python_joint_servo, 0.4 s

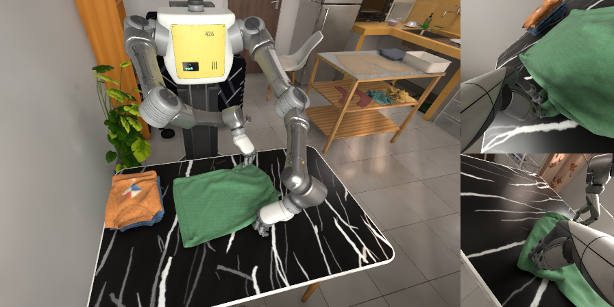R joints 77 7 -115 110 22 -78 123, 421 159 750, 0 0 -100, 94 34 0, 0, tips 20 55 132, 28 58 137, 6 42 130, -11 52 132. L joints 61 23 -53 42 98 -68 -75, 743 128 747, 0 0 -100, 0 100 0, 0, tips 17 -41 135, 26 -56 136, 7 -55 137, -11 -52 132. Torso joints 716. Base. Camera 1094 -113 1461, -71 20 -67, 23 97 4
right.servo_j([1.340, 0.128, -2.001, 1.920, 0.391, -1.362, 2.149])
right.gripper.move(0.000)
right.move_thumb(0.020, 0.055, 0.132)
right.move_index(0.028, 0.058, 0.137)
right.move_middle(0.006, 0.042, 0.130)
right.move_ring(-0.011, 0.052, 0.132)
left.servo_j([1.070, 0.404, -0.920, 0.733, 1.717, -1.179, -1.308])
left.gripper.move(0.000)
left.move_thumb(0.017, -0.041, 0.135)
left.move_index(0.026, -0.056, 0.136)
left.move_middle(0.007, -0.055, 0.137)
left.move_ring(-0.011, -0.052, 0.132)
torso.move(0.716)
base.move(0.000, 0.000, 0.000)

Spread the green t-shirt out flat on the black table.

right.servo_j([1.339, 0.127, -2.002, 1.920, 0.391, -1.363, 2.149])
right.move_thumb(0.024, 0.090, 0.109)
right.move_index(0.018, 0.028, 0.122)
right.move_middle(0.005, 0.039, 0.128)
left.servo_j([1.075, 0.407, -0.916, 0.734, 1.715, -1.176, -1.289])
left.move_thumb(0.024, -0.088, 0.107)
left.move_index(0.018, -0.028, 0.121)
left.move_middle(0.005, -0.039, 0.127)
left.move_ring(-0.011, -0.052, 0.131)
